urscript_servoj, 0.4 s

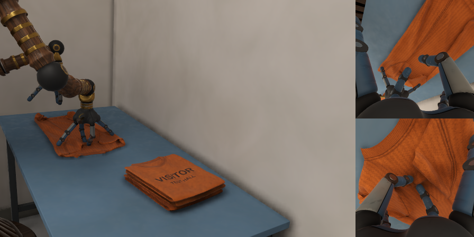R joints 63 38 -114 92 35 -78 -41, 520 -181 820, 0 0 -100, 3 100 0, 18, tips 0 -19 178, 146 0 157, 0 19 178, -146 0 158. L joints -88 -1 70 112 9 -111 -84, 492 75 976, -3 -13 -99, 25 96 -13, 35, tips 0 27 179, 146 0 158, 0 -28 179, -146 0 157. Torso joints 614. Base. Camera -290 -1683 1489, 66 69 -30, 74 -67 7
servoj([1.0951, 0.6558, -1.9822, 1.6041, 0.6046, -1.3537, -0.7117]) # right
rq_move(232) # right
set_thumb([0.000, -0.019, 0.178]) # right
set_index([0.146, 0.000, 0.157]) # right
set_middle([0.000, 0.019, 0.178]) # right
set_ring([-0.146, 0.000, 0.158]) # right
servoj([-1.5331, -0.0191, 1.2212, 1.9531, 0.1631, -1.9321, -1.4597]) # left
rq_move(209) # left
set_thumb([0.000, 0.027, 0.179]) # left
set_index([0.146, 0.000, 0.158]) # left
set_middle([0.000, -0.028, 0.179]) # left
set_ring([-0.146, 0.000, 0.157]) # left
set_torso([0.614])
set_base([0.000, 0.000, 0.0000])

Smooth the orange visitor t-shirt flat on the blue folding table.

servoj([1.0947, 0.6540, -1.9830, 1.5982, 0.6047, -1.3489, -0.7138]) # right
rq_move(250) # right
set_thumb([0.000, -0.011, 0.179]) # right
set_middle([0.000, 0.011, 0.179]) # right
set_ring([-0.146, 0.000, 0.157]) # right
servoj([-1.5328, -0.0178, 1.2217, 1.9533, 0.1618, -1.9330, -1.4610]) # left
set_ring([-0.145, 0.000, 0.158]) # left
set_base([0.000, 0.000, -0.0002])
